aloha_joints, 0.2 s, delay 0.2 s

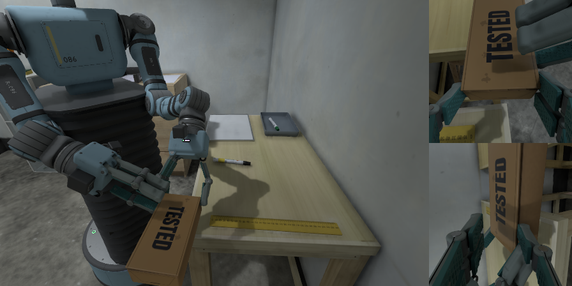R joints 23 -7 94 30 -67 52, 562 -46 146, 68 55 -48, -37 -30 -88, 41. L joints 36 -11 75 22 -78 135, 570 14 112, 47 -54 -70, -77 -64 -2, 80. Torso joints 269. Camera 861 -137 421, -67 56 -49, 66 75 -3
[0.621, -0.193, 1.313, 0.389, -1.358, 2.350, 0.67, 0.401, -0.126, 1.639, 0.523, -1.175, 0.906, 0.34, 0.269]

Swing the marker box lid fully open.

[0.619, -0.196, 1.313, 0.387, -1.360, 2.342, 0.62, 0.417, -0.130, 1.657, 0.519, -1.194, 0.924, 0.34, 0.269]
